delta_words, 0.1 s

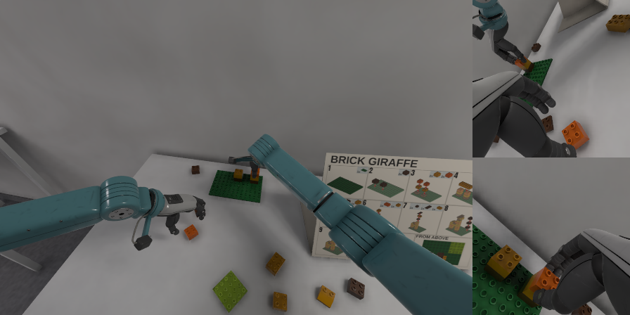R 70 512 496, -3 100 3, 16 -2 99, 25, tips 15 25 124, 20 65 125, 4 66 125. L -138 502 279, 0 100 1, -78 1 -63, 62, tips 15 -8 124, 21 -86 126, 4 -85 125. Base. Head 2 42. Camera 573, 0 67 75, 100 0 0

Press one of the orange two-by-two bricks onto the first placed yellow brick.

R right 1 down 7 near 2 tipnear 1 close 14t502526491i501483494m500491497 L down 9 away 1 tipaway 0 close 2t500497500i500502500m500503500 B500500500 E500500
